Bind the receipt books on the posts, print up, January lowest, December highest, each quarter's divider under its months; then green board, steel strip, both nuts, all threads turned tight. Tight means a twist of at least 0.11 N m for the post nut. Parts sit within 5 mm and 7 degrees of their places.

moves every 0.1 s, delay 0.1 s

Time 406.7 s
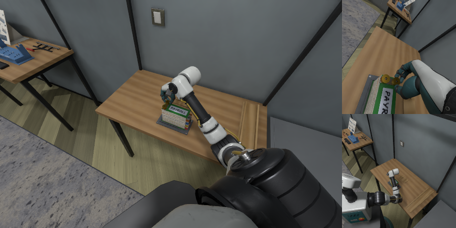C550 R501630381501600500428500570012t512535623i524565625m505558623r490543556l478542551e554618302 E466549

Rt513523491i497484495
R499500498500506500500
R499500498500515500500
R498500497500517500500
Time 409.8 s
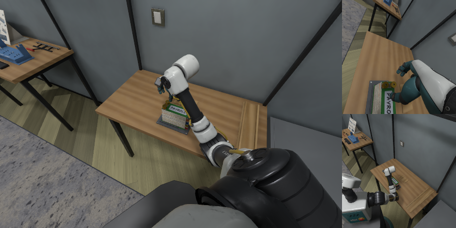C550 R497611372500600500442500582067t515506624i523588626m506588625r490541566l478540559e540619304 E466549

R496495493
hold
hold
hold
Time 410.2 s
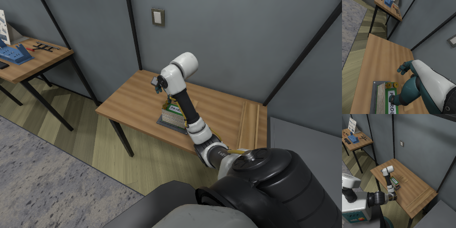C550 R496609370500600500442500581071t515504624i523590626m506589625r490541566l478540559e538619304 E466549

hold
hold
R497501499
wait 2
R498500498
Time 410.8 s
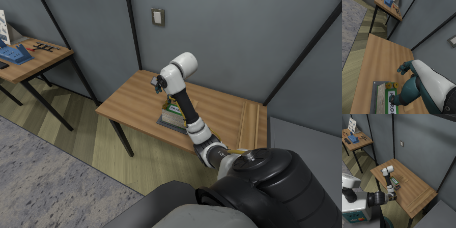C550 R496609370500600500442500582071t515504624i523590626m506589625r490541566l478540559e538619304 E466549

hold
hold
hold
hold
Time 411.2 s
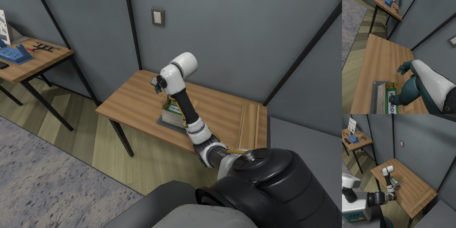C550 R496609370500600500442500581071t515504624i523590626m506589625r490541566l478540559e538619304 E466549

hold
hold
hold
hold
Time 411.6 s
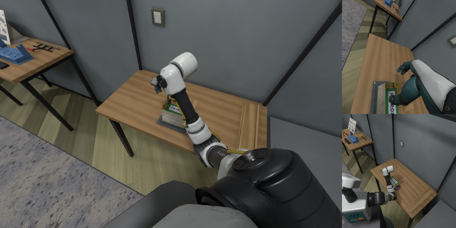C550 R496609370500600500442500581071t515504624i523590626m506589625r490541566l478540559e538619304 E466549

done
